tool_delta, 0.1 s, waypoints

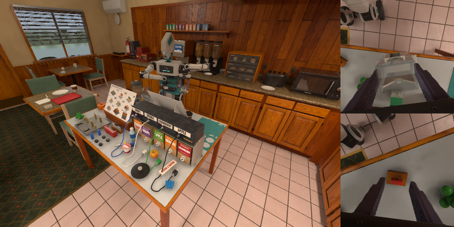R -77 800 1740, -6 100 -3, 39 0 -92, 53. L 174 623 1626, 0 100 0, 92 0 -38, 71. Base. Camera 900, 0 52 86, 100 -1 0

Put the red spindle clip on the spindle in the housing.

R500500520499500500500 L500499500500500500490 B501500500
